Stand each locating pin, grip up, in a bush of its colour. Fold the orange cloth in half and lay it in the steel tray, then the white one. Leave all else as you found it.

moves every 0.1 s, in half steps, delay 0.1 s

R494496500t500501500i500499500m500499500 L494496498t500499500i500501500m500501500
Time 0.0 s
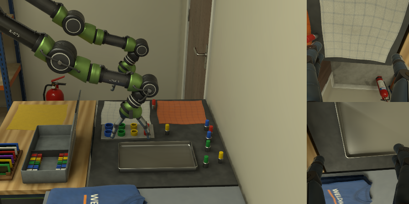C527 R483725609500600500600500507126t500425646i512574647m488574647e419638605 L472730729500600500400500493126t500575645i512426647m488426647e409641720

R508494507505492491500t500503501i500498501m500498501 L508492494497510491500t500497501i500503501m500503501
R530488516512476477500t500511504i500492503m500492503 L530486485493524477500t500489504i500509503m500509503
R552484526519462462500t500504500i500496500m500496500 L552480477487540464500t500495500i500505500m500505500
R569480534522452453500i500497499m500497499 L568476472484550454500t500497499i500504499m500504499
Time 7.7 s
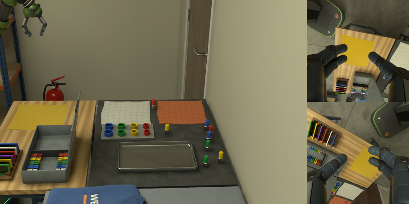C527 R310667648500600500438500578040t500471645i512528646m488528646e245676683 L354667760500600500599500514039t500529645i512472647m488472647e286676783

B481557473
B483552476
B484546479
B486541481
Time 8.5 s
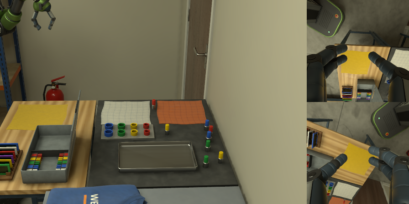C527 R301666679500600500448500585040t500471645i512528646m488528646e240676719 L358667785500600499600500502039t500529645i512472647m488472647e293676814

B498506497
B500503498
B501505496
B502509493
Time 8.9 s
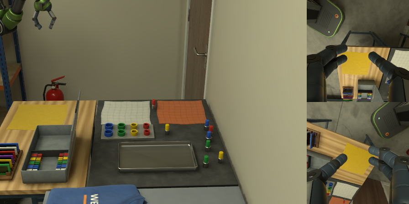C527 R300667680500600500449500586040t500471645i512528646m488528646e241676721 L359666785500600500600500501039t500529645i512472647m488472647e294676815

B503514490
B504518487
B505522484
B506526481
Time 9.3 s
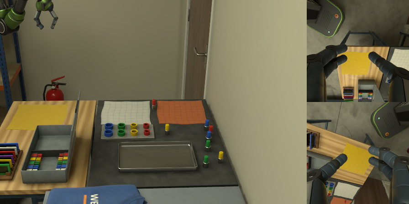C527 R300667682500600500451500587040t500471645i512528646m488528646e242676725 L362666785500600500600500498039t500529645i512472647m488472647e298676818

B507529478
B508533476
B509536473
B509540470
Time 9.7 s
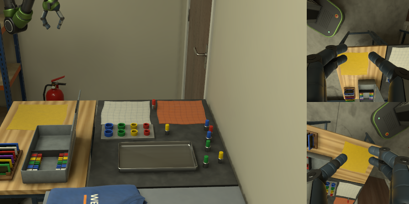C527 R302667688500600500457500590040t500471645i512528646m488528646e247676734 L370666787500600500600500492039t500529645i512472647m488472647e308676823

B510543468
B511546466
B512549464
B513552461
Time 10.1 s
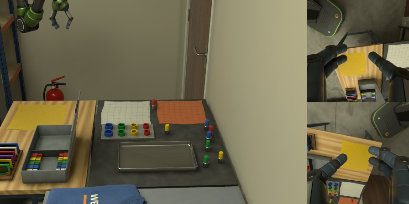C527 R306667697500600500467500594040t500471645i512528646m488528646e257676750 L385666788500600500598500481039t500529645i512472647m488472647e329676831

B514555459
B514558457
B515560456
B516561454
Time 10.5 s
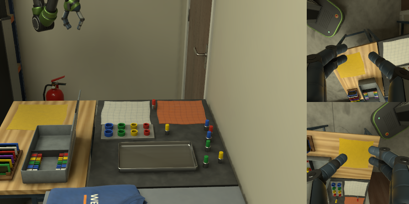C527 R311667705500600500478500597040t500471645i512528646m488528646e267676761 L399666786500600500595500470039t500529645i512472647m488472647e346676835

B516563453
B516565451
B517567450
B518568449
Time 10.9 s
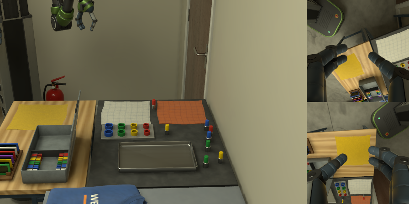C527 R318667715500600500492500600040t500471645i512528646m488528646e283676777 L417666783500600500590500457039t500529645i512472647m488472647e372676839

B518569448
B518570448
B519571447
B519571447
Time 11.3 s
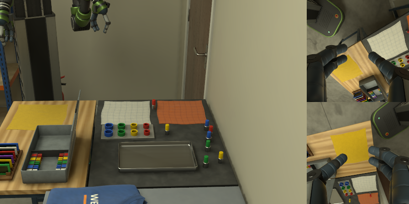C527 R328667724500600500508500600040t500471645i512528646m488528646e303676791 L437666776500600500582500443039t500529645i512472647m488472647e400676838

B518571447
B518571447
B519571447
B519570447
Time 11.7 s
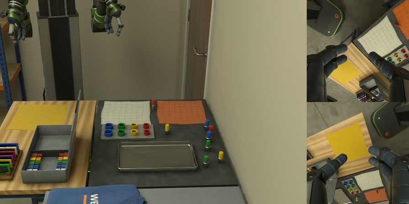C527 R341666733500600500526500597040t500471645i512528646m488528646e331676805 L457666765500600500571500429039t500529645i512472647m488472647e436676831

B518570448
B517569449
B517567450
B517566451
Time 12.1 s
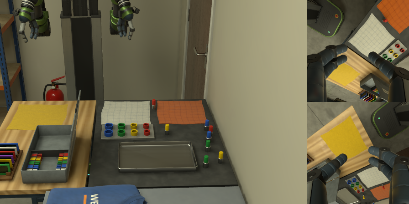C527 R352667738500600500539500592040t500471645i512528646m488528646e349676810 L472667753500600500560500420039t500529645i512472647m488472647e457676824

B517565452
B516563453
B515560455
B515558456
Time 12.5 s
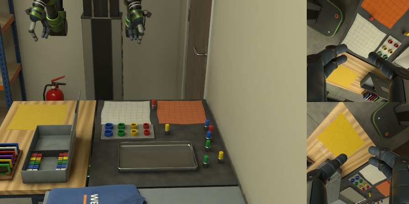C527 R366667742500600500553500585040t500471645i512528646m488528646e377676814 L486667738500600500546500411039t500529645i512472647m488472647e485676808

B514556458
B513553460
B513551462
B512548464
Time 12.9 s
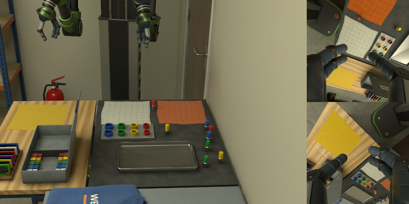C527 R376667744500600500562500578040t500471645i512528646m488528646e392676813 L494667726500600500536500407039t500529645i512472647m488472647e499676797

B511545467
B510541470
B509538472
B508535474
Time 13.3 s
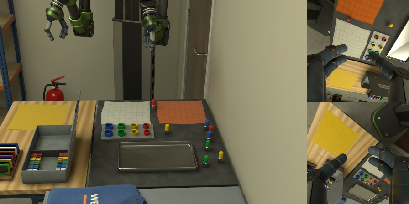C527 R385666744500600500570500571040t500471645i512528646m488528646e408676812 L501667714500600500527500404039t500529645i512472647m488472647e513676785

B507531477
B506527479
B505523482
B505520485
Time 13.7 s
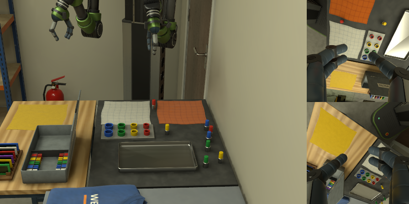C527 R391666743500600500575500566040t500471645i512528646m488528646e419676810 L504667705500600500519500402039t500529645i512472647m488472647e521676775

B504516489
B502512492
B501508494
hold
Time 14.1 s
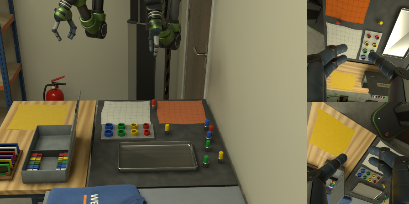C527 R394667743500600500577500563040t500471645i512528646m488528646e425676808 L506667700500600500516500401039t500529645i512472647m488472647e526676769

hold
hold
hold
hold
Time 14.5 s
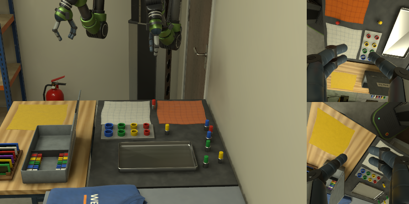C527 R394667743500600500578500563040t500471645i512528646m488528646e425676808 L506666700500600500515500401039t500529645i512472647m488472647e526676769

hold
hold
hold
hold
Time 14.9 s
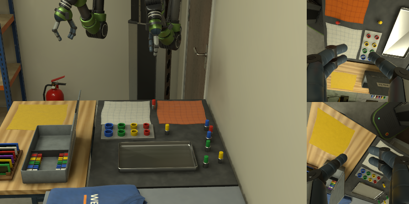C527 R394667743500600500578500563040t500471645i512528646m488528646e425676808 L506666700500600500515500401039t500529645i512472647m488472647e526676769

hold
R500502502 L500502502
R500510502e500512498 L500510502e500512498
R502522502e500524498 L502524502e500524498
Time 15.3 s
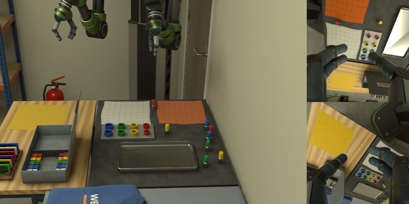C527 R394667743500600500578500563040t500471645i512528646m488528646e425676808 L506667700500600500515500401039t500529645i512472647m488472647e526676769

R502536502e500538498 L502536502e500538498
R500548502e500546502 L500548502e500546502
R500560502e503552508 L500558502e503552508
R500560502e503554508 L500560504e503554506
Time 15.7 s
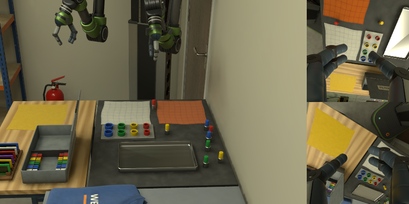C527 R394675743500600500578500563040t500471645i512528646m488528646e425684809 L506675700500600500515500401039t500529645i512472647m488472647e527684770

R500558502e503554506 L500558504e503554506
R500554502e500552502 L500554502e500552502
R500550502e500552498 L500550502e500552498
R500550502e500552498 L500550502e498552496
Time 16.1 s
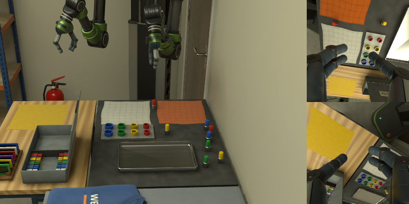C527 R394685743500600500578500563040t500471645i512528646m488528646e426693810 L506685700500600500515500401039t500529645i512472647m488472647e527693771

R500550502e500552498 L500550502e500552498
R502550502e500552498 L500548502e500552498
R502550502e500552498 L502550502e500552498
R502552502e500552500 L502552502e500552498
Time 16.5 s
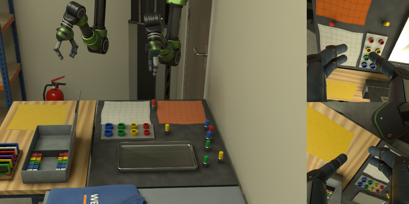C527 R394694743500600500578500563040t500471645i512528646m488528646e426702809 L506694700500600500515500401039t500529645i512472647m488472647e527702771

R500550502e500552498 L502550502e500552498
R500550502e500552498 L500550502e500552498
R500548502e500552496 L500548502e498552496
R500550502e500552498 L500552502e500552498
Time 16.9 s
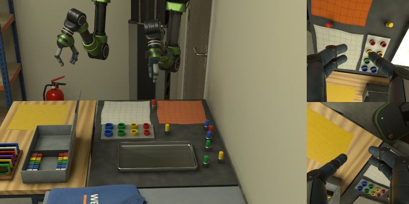C527 R394702743500600500578500563040t500471645i512528646m488528646e426708809 L506701700500600500515500401039t500529645i512472647m488472647e527708771

R500552502e500552500 L500552502e500552500
R500552502e500552500 L500552502e500552500
R500550502e500552498 L500550502e500552498
R500548502e500552496 L500548502e498552496
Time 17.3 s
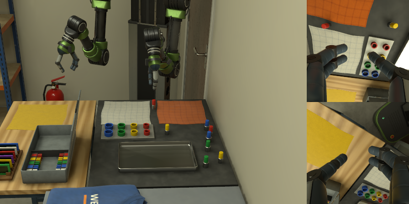C527 R394712743500600500578500563040t500471645i512528646m488528646e426720809 L506712700500600500515500401039t500529645i512472647m488472647e527720771

R500544502e497552492 L500544502e497552492
R502536502e497548488 L502536502e495548488
R502524502e497534490 L502524502e495534490
hold
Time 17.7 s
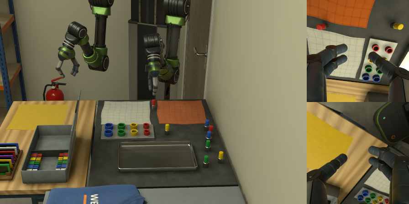C527 R394718743500600500578500563040t500471645i512528646m488528646e425728808 L506718700500600500515500401039t500529645i512472647m488472647e526728769

L500504502
hold
hold
L512512483502498500500t500499500i500501500m500501500
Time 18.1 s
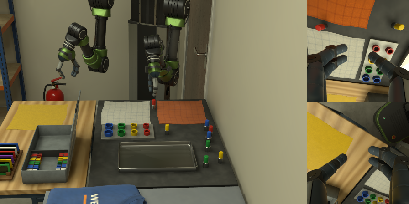C527 R394719743500600500578500563040t500471645i512528646m488528646e425728808 L506719700500600500515500401039t500529645i512472647m488472647e526728769

L524522461502494500500i500501500m500501500
R500500502 L537536436504490502500t500496499i500503499m500503499
L548544418504488502500t500497500i500503500m500503500
L554550408504486502500t500494498i500505499m500505499
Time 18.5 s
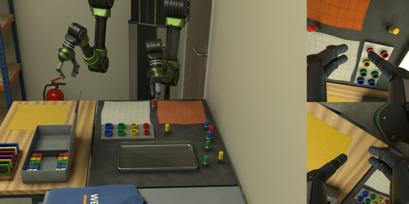C527 R394719743500600500578500563040t500471645i512528646m488528646e425728808 L510723693499600502519502402036t500527645i512474646m488474646e527728767

L556554405504486500500t500499500i500502500m500502500
L553558410502488500500t500496499i500503499m500503499
L548560418502492500500t500502501i500499501m500499501
L539556435t500497500i500503500m500503500
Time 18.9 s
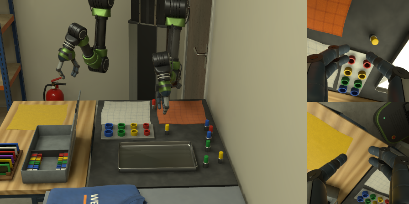C527 R394719743500600500578500563040t500471645i512528646m488528646e425728808 L520734675499600506527506404029t500523644i512477646m488477646e529726759

L529546453t500502501i500499501m500499501
L517528474
hold
hold
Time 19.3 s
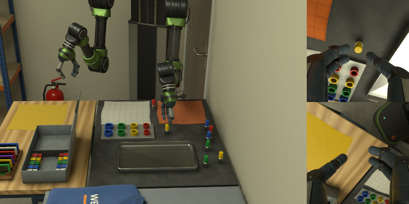C527 R394719743500600500578500563040t500471645i512528646m488528646e425728808 L524740669499600506527506404031t500525645i512477647m488477647e530725757

hold
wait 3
L498498500
hold
hold
